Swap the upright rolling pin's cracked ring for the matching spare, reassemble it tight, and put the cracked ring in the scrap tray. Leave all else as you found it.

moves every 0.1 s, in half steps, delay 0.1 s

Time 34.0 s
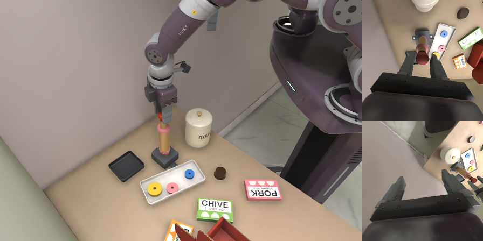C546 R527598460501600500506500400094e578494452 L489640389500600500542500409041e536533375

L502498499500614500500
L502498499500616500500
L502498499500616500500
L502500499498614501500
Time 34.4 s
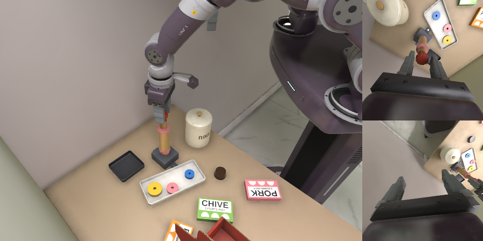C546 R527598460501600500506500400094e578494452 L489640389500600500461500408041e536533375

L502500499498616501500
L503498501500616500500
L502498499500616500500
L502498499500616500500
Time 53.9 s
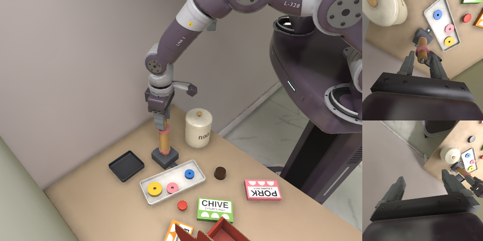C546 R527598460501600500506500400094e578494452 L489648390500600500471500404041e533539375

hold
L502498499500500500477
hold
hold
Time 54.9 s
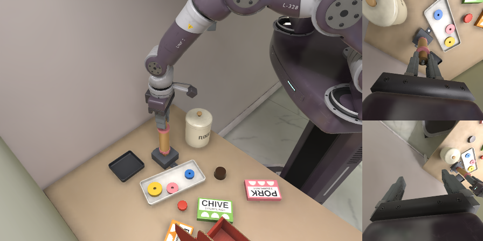C546 R527598460501600500506500400094e578494452 L489649390500600500471500404023e533540376

L502460499
L502442499
L505436497
L521454495502502499500
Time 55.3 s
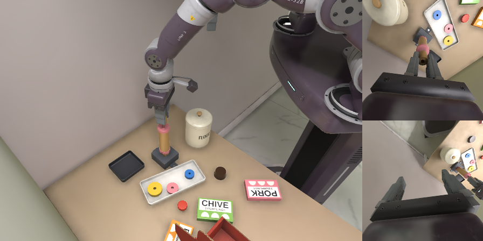C546 R527598460501600500506500400094e578494452 L489644390500600500471500404023e535535375

L543484493502504499500
L567516491500506500500
L581536491500510500500
L585552491500512500500
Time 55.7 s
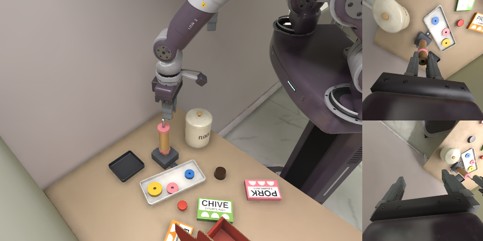C546 R527598460501600500506500400094e578494452 L496638389500600501468500405023e540528374

L584560492499516498500
L578568491499518498500
L571576491500518500500
L562582492501520502500
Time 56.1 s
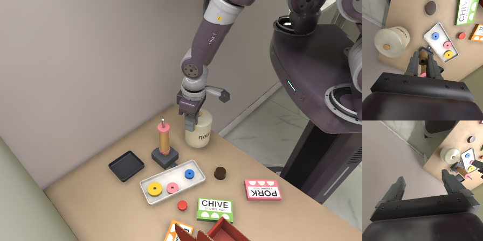C546 R527598460501600500506500400094e578494452 L513651387500600500458500409023e542530376

L556586494500520500500
L545590496500518500500
L537594497500514500500
Re500500500 L527594497501512502500e488588508
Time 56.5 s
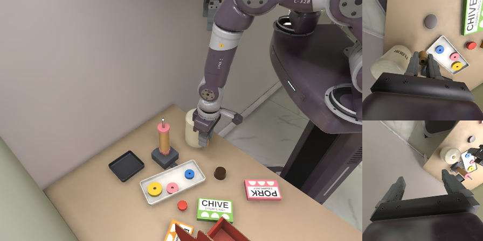C546 R527598460501600500506500400094e578494452 L524669385500600500446500416023e539543379

Re500498500 L518590498501510502500e501588502
Re500498500 L511572498501508502500e506572498
Re498498501 L506550498e503550498
L502532499e499532498
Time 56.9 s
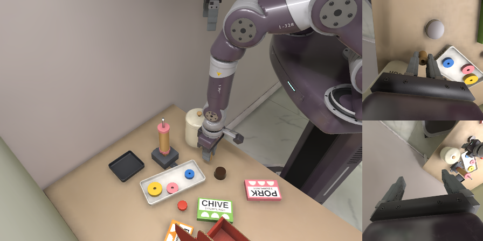C546 R527598460501600500506500400094e578494452 L528688385500600500440500420023e538561381

Re502502499 L500520500e501522497
Le500510500
hold
L502500499
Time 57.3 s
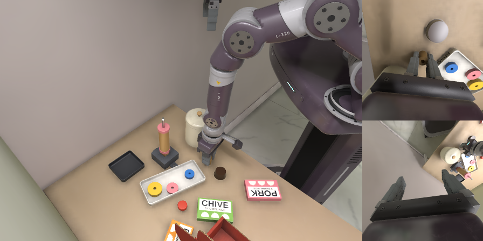C546 R527598460501600500506500400094e578494452 L529693385500600500440500420023e538566381

hold
L502498499
hold
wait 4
L502500499500500500515
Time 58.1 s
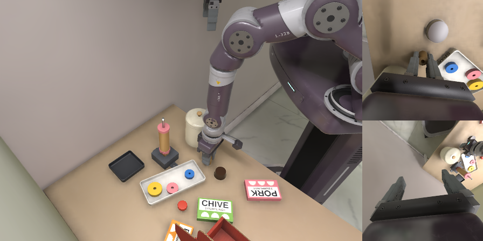C546 R527598460501600500506500400094e578494452 L529693385500600500440500420023e538566381

Le492500503
L502498499
hold
hold
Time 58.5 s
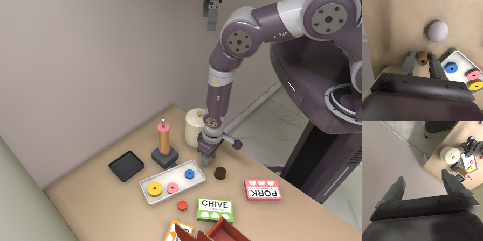C546 R527598460501600500506500400094e578494452 L529693385500600500440500420038e537566381

hold
L502492499
L502482499e513486494
L500470500e520476491
L500458500500500500518
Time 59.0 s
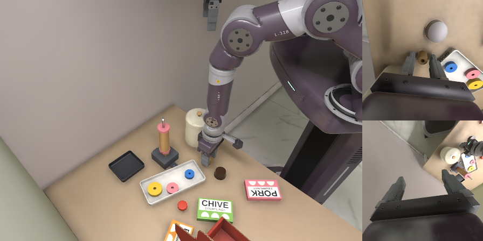C546 R527598460501600500506500400094e578494452 L529691385500600500440500420038e538565381

L491436501500496500500
L479414502500492500500
L463406503500488500500
L452408504500484500500
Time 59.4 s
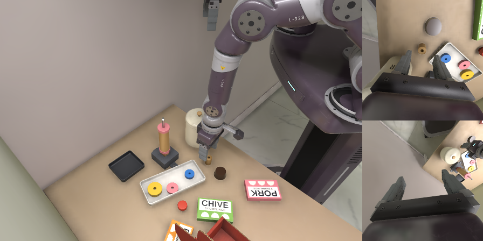C546 R527598460501600500506500400094e578494452 L526679385500600500442500419056e541553379

L443414505499480498500
L436418505499478498500
L430422507500478500500
L426426509500480500500
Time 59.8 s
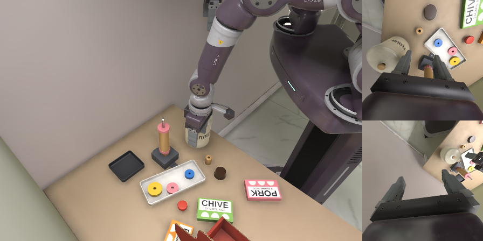C546 R527598460501600500506500400094e578494452 L515661386500600500453500412056e542539376

L423430508500480500500
L422436507500482500500
L425446507500488500500
L434462506500492500500
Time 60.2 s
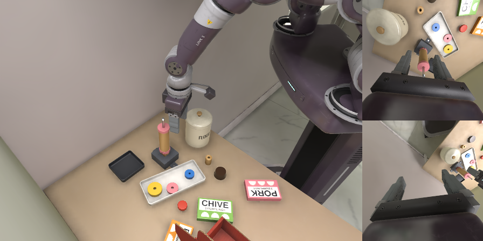C546 R527598460501600500506500400094e578494452 L499646388500600500466500406056e541534374

L457492505500494500500
L479520502
L494536499
L502538499
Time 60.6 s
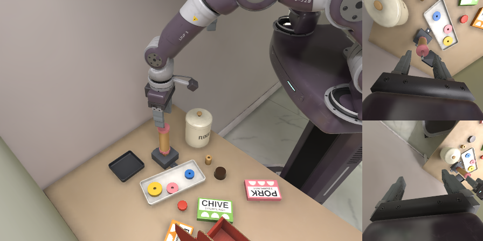C546 R527598460501600500506500400094e578494452 L489644390501600500470500404056e537538374

L503524501
L503510501
hold
hold
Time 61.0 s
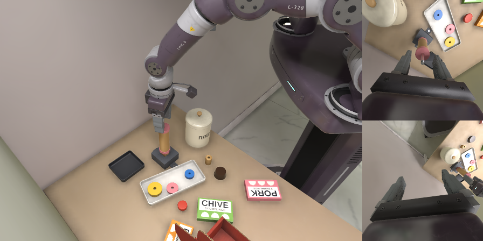C546 R527598460501600500506500400094e578494452 L489649390500600500470500405056e535542375

hold
L501510497
L501522497501498502500
L502524499
L502518499
